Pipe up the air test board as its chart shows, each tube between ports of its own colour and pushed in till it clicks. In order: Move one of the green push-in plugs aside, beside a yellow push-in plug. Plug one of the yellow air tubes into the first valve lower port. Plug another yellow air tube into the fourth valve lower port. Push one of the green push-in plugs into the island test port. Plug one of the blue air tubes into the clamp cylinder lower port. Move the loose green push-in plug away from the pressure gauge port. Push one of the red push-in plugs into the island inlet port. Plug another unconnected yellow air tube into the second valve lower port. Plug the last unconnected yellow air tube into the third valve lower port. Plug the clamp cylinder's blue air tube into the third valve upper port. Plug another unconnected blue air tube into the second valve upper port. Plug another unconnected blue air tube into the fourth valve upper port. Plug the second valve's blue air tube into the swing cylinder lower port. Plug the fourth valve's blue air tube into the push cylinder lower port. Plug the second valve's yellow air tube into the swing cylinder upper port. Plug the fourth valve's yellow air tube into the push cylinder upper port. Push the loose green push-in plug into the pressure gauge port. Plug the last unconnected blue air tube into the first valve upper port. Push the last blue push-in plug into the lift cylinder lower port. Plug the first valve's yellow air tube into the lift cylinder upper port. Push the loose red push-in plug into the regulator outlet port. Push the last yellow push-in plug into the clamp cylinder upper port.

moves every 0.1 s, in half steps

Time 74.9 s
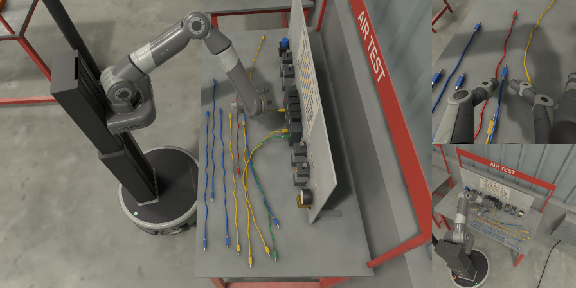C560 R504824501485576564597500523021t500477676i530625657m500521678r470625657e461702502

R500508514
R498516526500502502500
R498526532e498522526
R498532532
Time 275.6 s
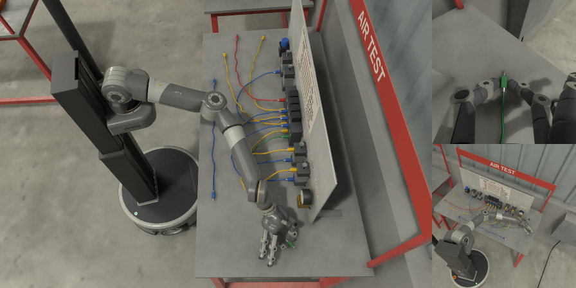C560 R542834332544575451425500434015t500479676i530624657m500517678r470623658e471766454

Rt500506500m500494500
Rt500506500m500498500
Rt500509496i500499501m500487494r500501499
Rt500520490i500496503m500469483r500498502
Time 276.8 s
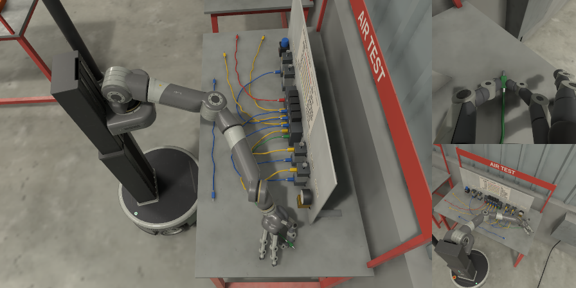C560 R542834331543575450425499434006t500483675i530606671m500513678r470620661e471766454

Ri500517488r500511489
Ri500515488r500514486
Ri500509492r500507493
Ri500506494r500498502
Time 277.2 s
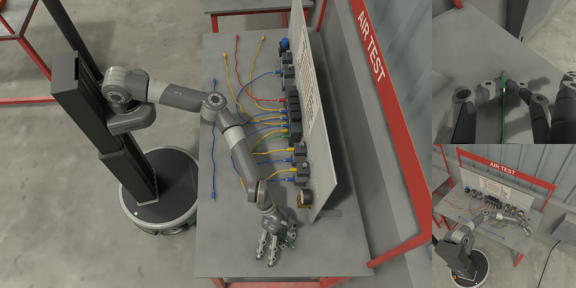C560 R542834331544575451425500434006t500484675i530621661m500513678r470633649e471766454

Rr500493507
Ri500506494r500494506
hold
hold
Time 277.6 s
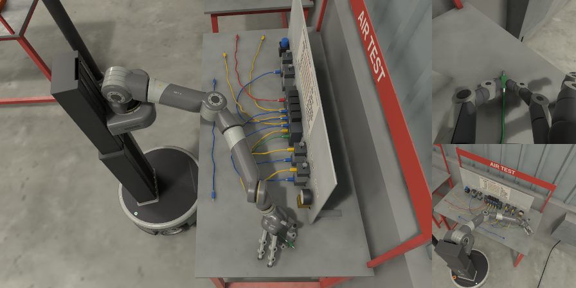C560 R542834331544575451425501434006t500484675i530623658m500513678r470626655e471766454

hold
R500488502500498502500
R498468506500494502500e504488510
R488444516500488500500e508480522
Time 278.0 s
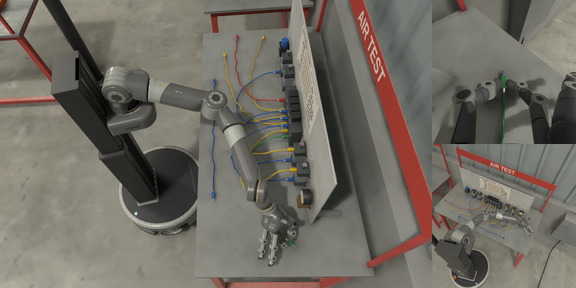C560 R541830332545575452427500431006t500483675i530623658m500513678r470626656e471765455

R476434528500480500500e510470532
R465436546500472500500e509470542
R461446558502468500500e507472544
R471454562502464500500e506474534
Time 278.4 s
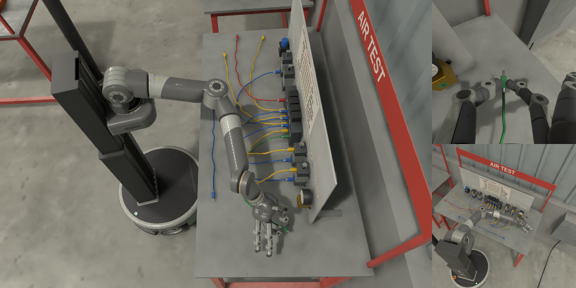C560 R535817342553575461441500419006t500483675i530623658m500513678r470626656e474759464

R485462562502462502500e504476524
R497468560502462502500
R501474558502464502500
R509480562502464500500
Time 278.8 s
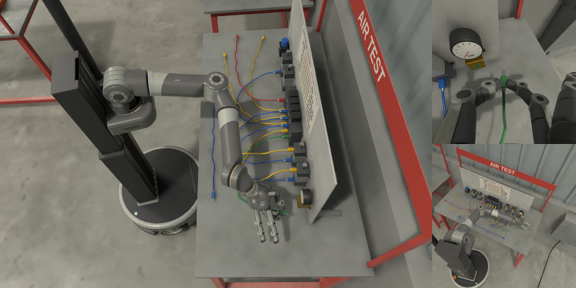C560 R533810355561575477465499406006t500483675i530623658m500513678r470626656e474753469

R519492562502464500500e502488502
R527514552502468502500e500504496
R530534538502474502500e498514492
R526540522502484500500
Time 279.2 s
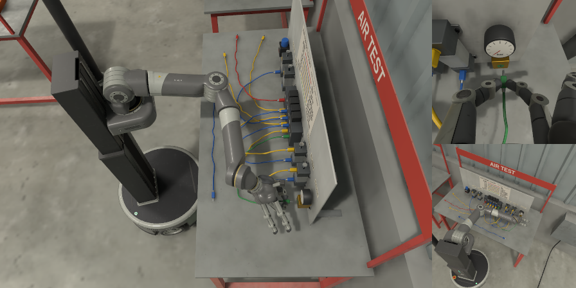C560 R540814368565576493490499401006t500483675i530623658m500513678r470626656e474754469

R518534508502492500500
R508520504
R502506502
hold
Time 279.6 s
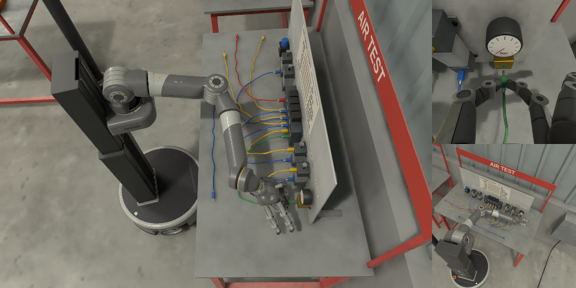C560 R541817368565576495492500400006t500483675i530623658m500513678r470626656e474755468

hold
hold
R500500500
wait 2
R506500500500498498500
R512500500
R512500498
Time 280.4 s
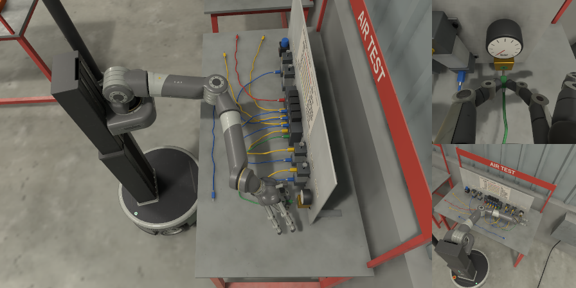C560 R543817368565575496493500400006t500483675i530623658m500513678r470626656e474755467

R510500500
R510500500
R510498500
R508498500
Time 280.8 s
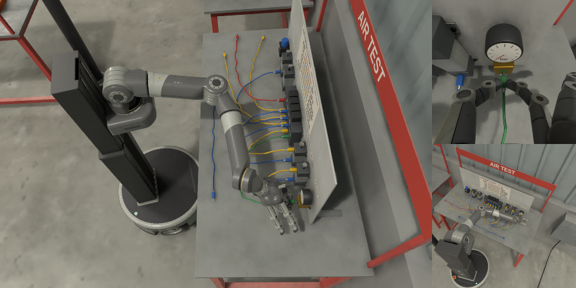C560 R545817368565575495493500400006t500483675i530623658m500513678r470626656e474755466

R508500500
hold
hold
R512502502
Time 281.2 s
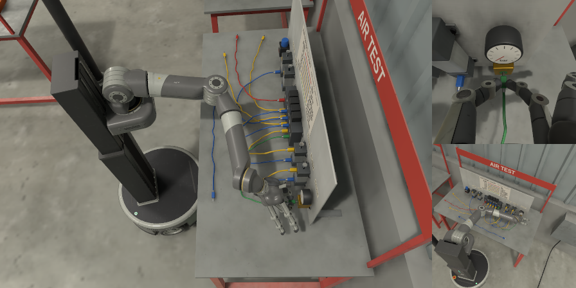C560 R545817368565576496493500400006t500483675i530623658m500513678r470626656e474755466

R520504502e498510498
R520504500
R522502502
R524504502
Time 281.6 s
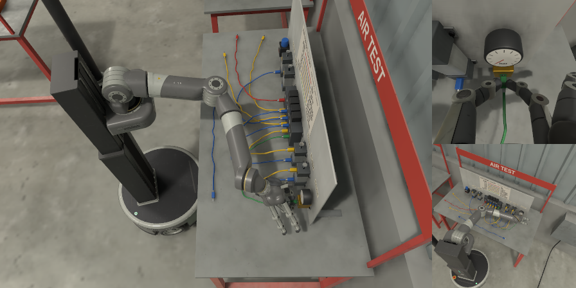C560 R547817368565576495493500400006t500484675i530623658m500513678r470626656e474756465

R520504502
R520502502
hold
R518502502
R516502502
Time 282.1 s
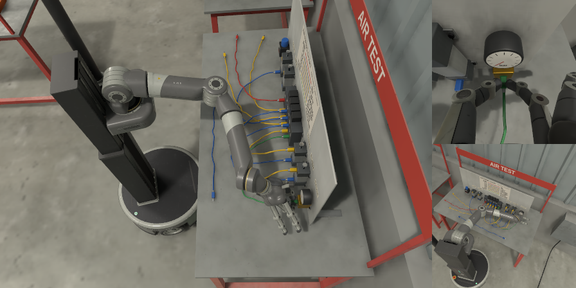C560 R548817368565576495493500400006t500484675i530623658m500513677r470626656e474755465

R510502502
R504502502
R500502502
R496502502
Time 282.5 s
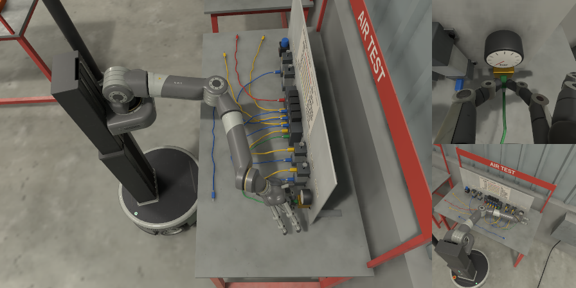C560 R547817368566575495493500400006t500484675i530623658m500513678r470626656e474755465

hold
hold
Rt500522490i500503497m500464480
R500500502t500508497i500501499m500487495
Rt500499500i500501500m500501500
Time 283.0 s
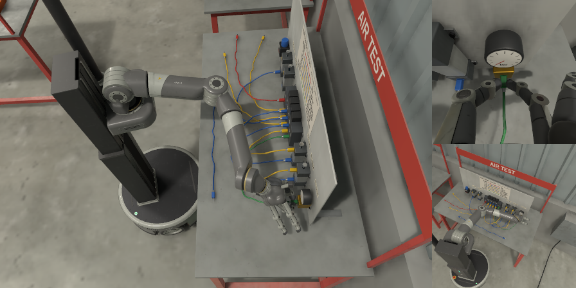C560 R547817368566575495493500400008t500483675i530623659m500514678r470626656e474755465

R502500502t500498500m500502500
R502498502t500497500i500501499m500502500
R498494500t500496500m500503500
R488482502498504498500m500502499
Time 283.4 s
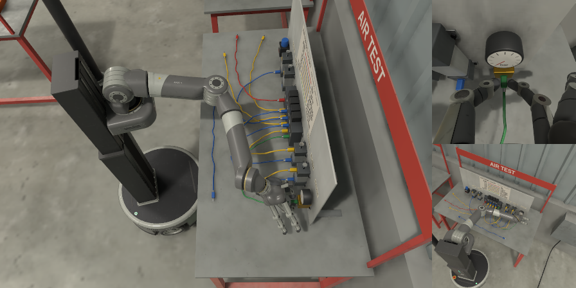C560 R547816368566575495492500400015t500479675i530624658m500518678r470626656e474755466

R476468504498510496500t500499500m500503500e500496534
R460454508498514494500t500499500
R448448509498518494500t500499500i500501499m500502500r500499501
R446454511502524494500
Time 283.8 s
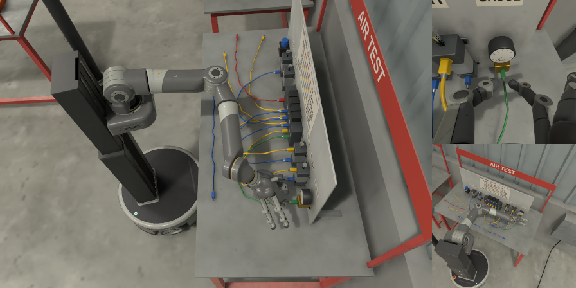C560 R537806370568572485480499402019t500478675i530624657m500520678r470626656e474752475

R452464513506528494500e495482552
R462476512512530496500t500499500e496484540
R472484508518532496500e496482532
R474488506518530494500e496480528
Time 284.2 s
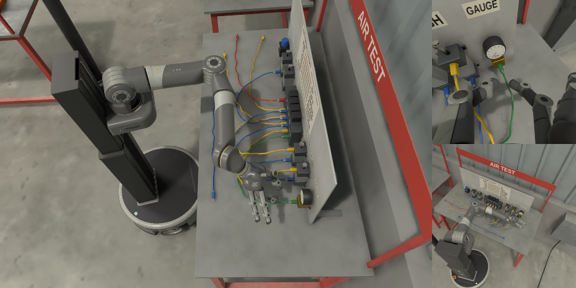C560 R529801372567571477457511410020t500477676i530625657m500521678r470625657e473748485

R474490508518530494500e496480524
R474490510520530496500e496480522
R474490510522528496500
R474492510522528496500
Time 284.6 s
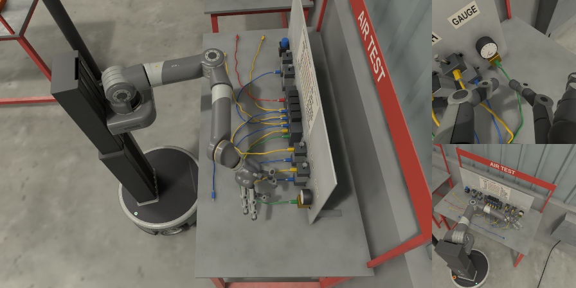C560 R523799374564572473439526425020t500477676i530625657m500521678r470625657e472743490

R472492510520528496500
R470492510520528496500
R468492512522528498500e496476512
R466494512522528500500
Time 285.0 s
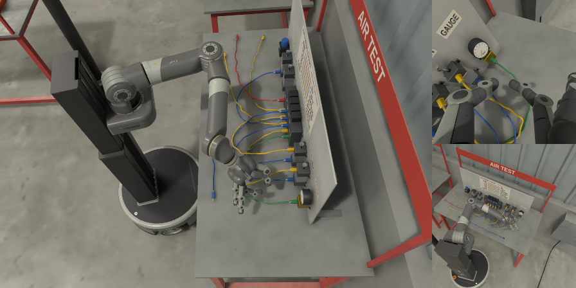C560 R516797377560575472426539446020t500477676i530625657m500521678r470625657e471737494

R464494512520530502500
R462496516518530504500
R458498517516530504500
R452502517514532508500e488494532
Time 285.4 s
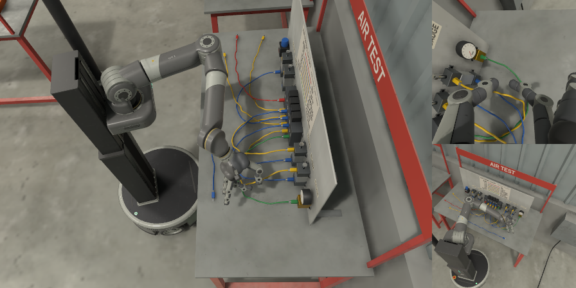C560 R507797380551580469415543471020t500477676i530625657m500521678r470625657e470731499

R448506521512532512500e486504536
R442510525506530514500
R438516525500530518500
R438524527492528522500
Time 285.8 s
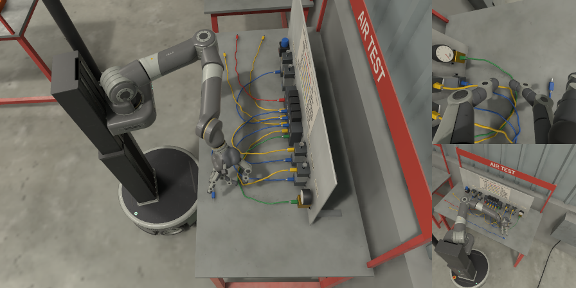C560 R493800385533586461406534494020t500477676i530625657m500521678r470625657e465734509

R438530527486524524500
R438536527480518524500e451590573
R440542527476514524500
R442550527472510524500
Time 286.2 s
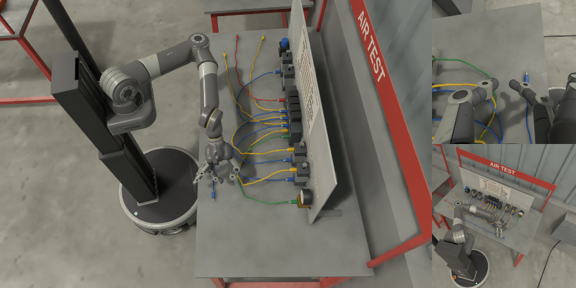C560 R479808391512582444401517503020t500477676i530625657m500521678r470625657e455752525

R442556525472506522500
R448556519480502518500
R454554515490500516500e452542529
R464548512498500514500e482498518
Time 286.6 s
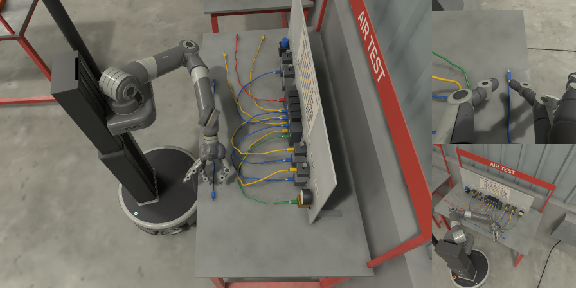C560 R467820395501575434400504503020t500477676i530625657m500521678r470625657e439770536

R476536508502500512500e498488508
R490520506e500494504
hold
hold
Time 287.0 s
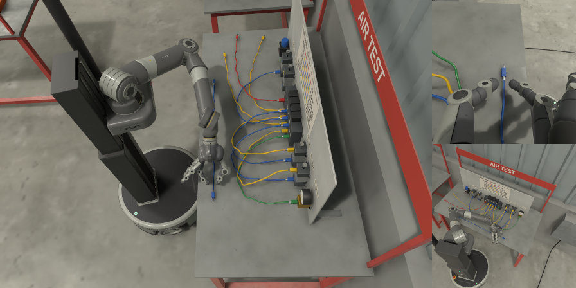C560 R465824396498575434400500503020t500477676i530625657m500521678r470625657e439769537

hold
R498510484
R498518472500498500500
R498526466
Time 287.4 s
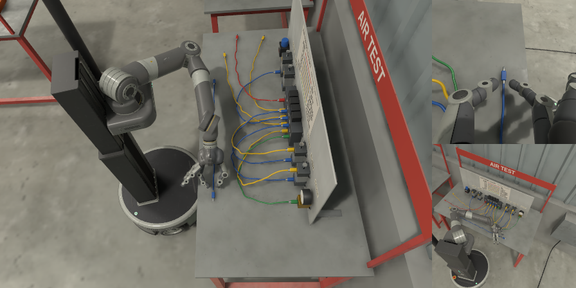C560 R465827392499576434400500502020t500477676i530625657m500521678r470625657e441770534

R498532468500498500500e522510474
R498532476500496500500e524492480
R498530484e514498488
R498522492
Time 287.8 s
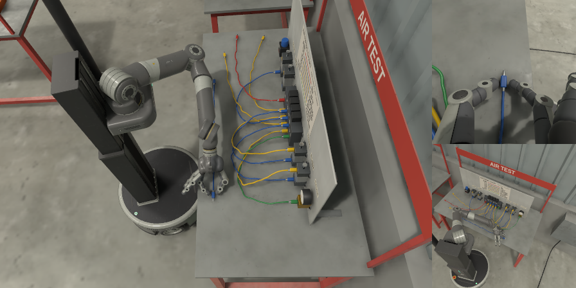C560 R464834387500576434400500500020t500477676i530625657m500521678r470625657e445771529

R498516498
R500508500
hold
Rt500499501
hold
Rt500502501m500496500
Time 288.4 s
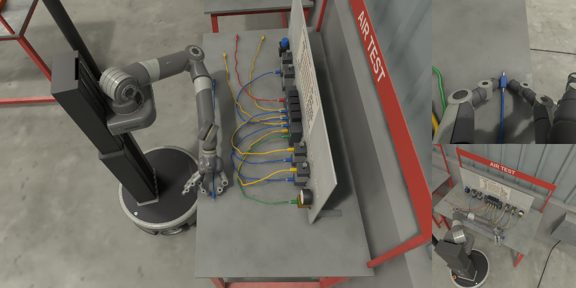C560 R464834387500575434400501500020t500477675i530625657m500521678r470625657e445772529

Rt500504500m500495500
Rt500504500
Rt500505500m500495500
Rm500495500
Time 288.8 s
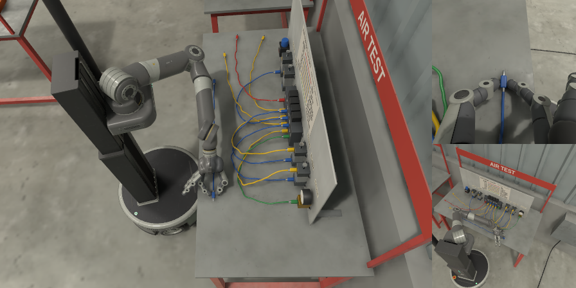C560 R465834387501575434400501500013t500479676i530625657m500516678r470625657e445772529

Rt500505500m500495500
Rt500506498i500499501m500492497r500499501
Rt500518492i500494505m500475487r500494505
Rt500528485i500493506m500461475r500493506
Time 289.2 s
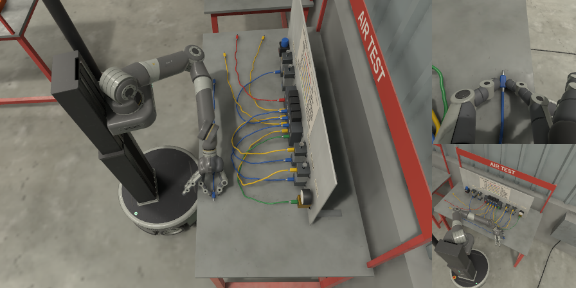C560 R465834387501575434400501500008t500481676i530623658m500512678r470623658e445773529

Rt500531483i500492506m500458472r500493506
Rt500530484i500492506r500492506
Rt500529485i500492506m500458473r500492506
Ri500492505r500492506
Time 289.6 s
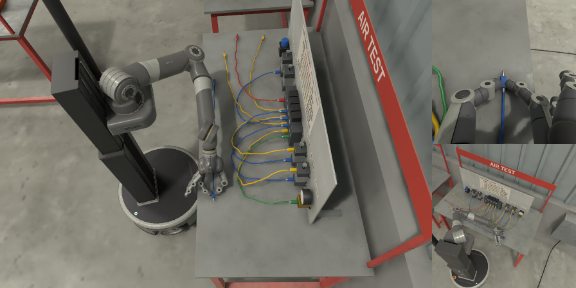C560 R465834387501575434400501500006t500482675i530613666m500512677r470614666e445773529

Ri500492505r500492505
Ri500492505r500492505
Ri500509494r500510493
Ri500517488r500517488
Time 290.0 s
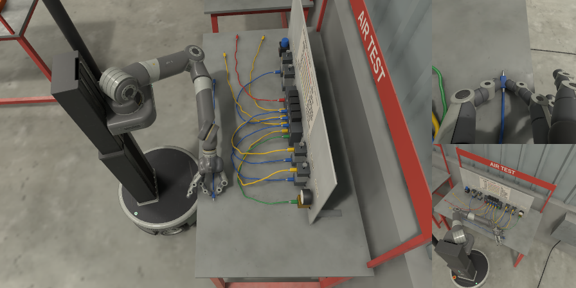C560 R465834387500575434400501500006t500482675i530607670m500512677r470608670e445773529

Ri500517487
Ri500512490r500508493
Rr500506494
Rr500506494
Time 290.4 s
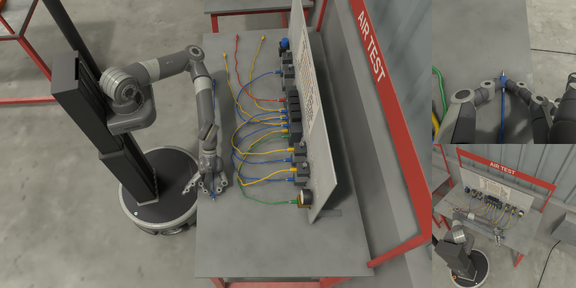C560 R465834387500575434400501500006t500482675i530626655m500512677r470622660e445773529

hold
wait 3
R498488508
R498470518500500504500
R499464542500500506500
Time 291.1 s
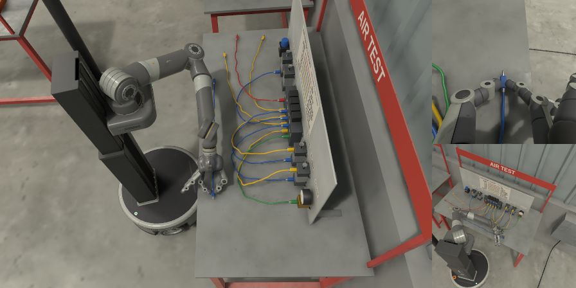C560 R464831389500575434400500500006t500482675i530627655m500512677r470622659e444770531

R499474568500500506500
R501486588500500506500e435472565
R499496600500502508500e421482565
R499500606
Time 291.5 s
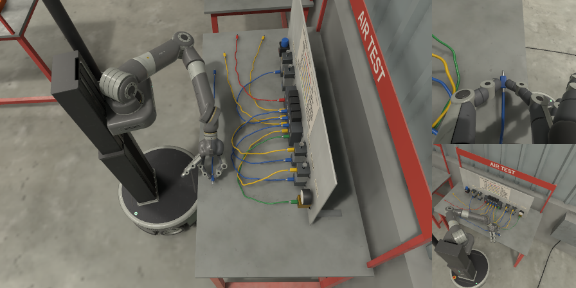C560 R464828408496575434400495500006t500482675i530627655m500512677r470622659e431763544

R501502606500502506500
R499502606
R499502608502500504500
R499498606
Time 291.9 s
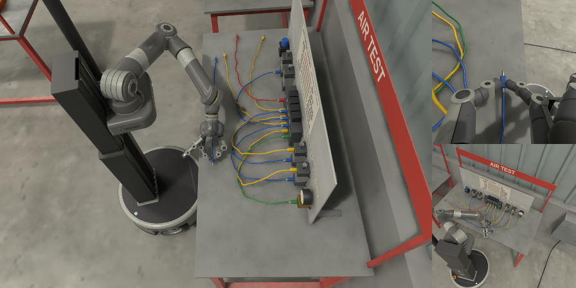C560 R464828432494575434400492500006t500482675i530627655m500512677r470622659e411759556

R501490604500498502500e414484529
R507470596500492502500e418476525
R517452584502484502500
R537444568502474502500
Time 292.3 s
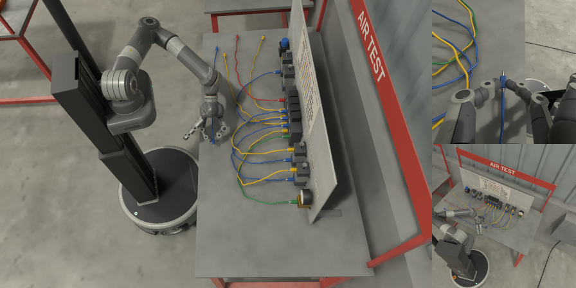C560 R466821453498575434401492493006t500482675i530627655m500512677r470622659e393753562

R555442555500468500500
R563446543500464500500
R568450535500464500500
R568458531500464500500
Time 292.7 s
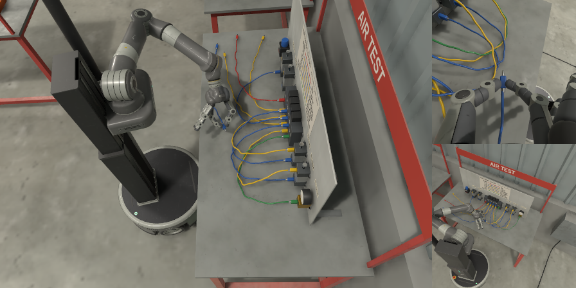C560 R478810462513575435405491470006t500482675i530627655m500512677r470622659e389743563

R566468529500464500500
R564480529500462498500
R562488527500462498500
R562494527500464498500
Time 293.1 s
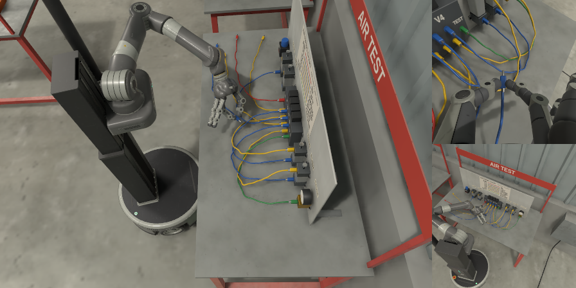C560 R495804470533575443419491442006t500482675i530627655m500512677r470622659e391735563

R562498527500464498500
R560498527500462500500e524458492
R560496525502462500500e530456490
R562498527502464498500e538452484
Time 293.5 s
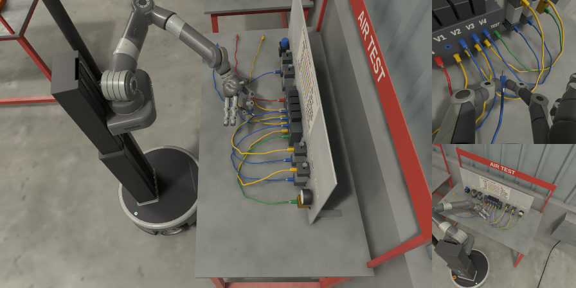C560 R509803476547575454439490421006t500482675i530627655m500512677r470622659e397726561

R564500527502464498500e542454483
R564498529502462498500e542466483
R566500529500462498500e546484483
R568502529500462498500e548502485
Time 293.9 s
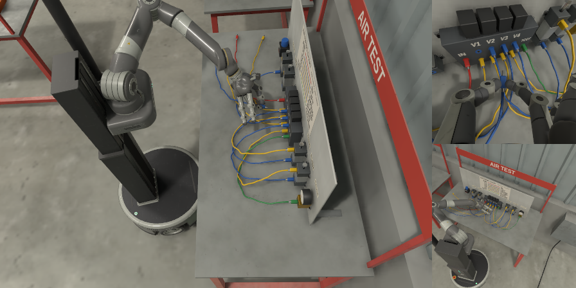C560 R524803482558575469463490407006t500482675i530627655m500512677r470622659e407719557

R568508527502464500500e552514485
R562520523502468500500
R556532517502472498500
R540536510502480498500
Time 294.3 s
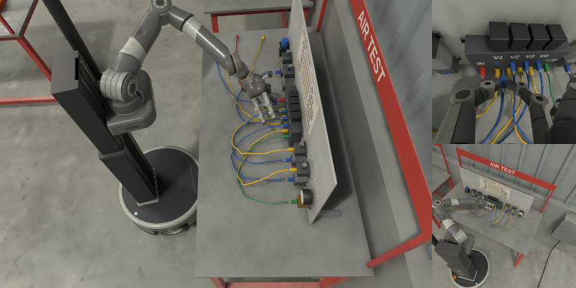C560 R538806487564575484487491401006t500482675i530627655m500512677r470622659e418724554

R524534504502488500500
R510522502502494500500
R502508500
hold
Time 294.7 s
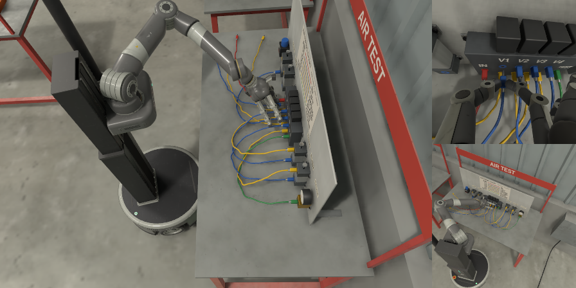C560 R542811488565575488492491401006t500482675i530627655m500512677r470622659e422728552

hold
R506502500500496500500
R512502500500494500500
R514500498
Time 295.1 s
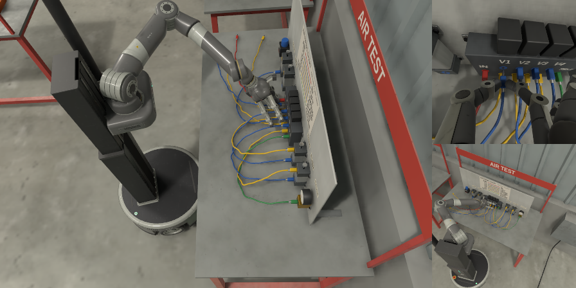C560 R543811488565575490495491401006t500482675i530627655m500512677r470622659e424728552

R512500500
R510500500
R508500500
R508500500
